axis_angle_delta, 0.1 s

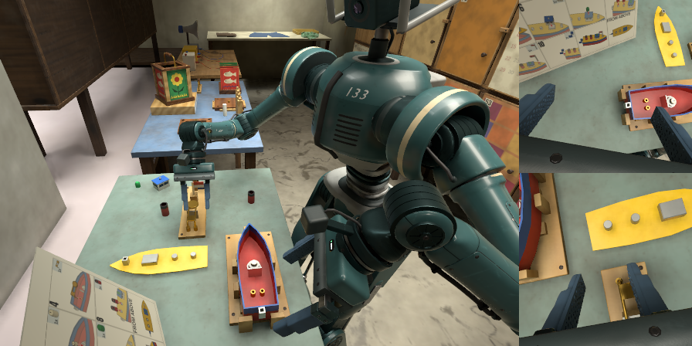R 444 -141 912, 15 48 -87, 96 -29 0, 49. L 400 295 1071, 51 -35 -78, -57 -82 0, 110. Base. Camera 556 514 1441, -36 -76 -54, -91 41 2

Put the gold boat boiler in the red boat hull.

right position: 1.2 -2.6 -1.8; rotation: -0.97 0.26 -0.01 0.9
left position: 0.0 0.0 0.0
base: 0.0 0.0 0.0
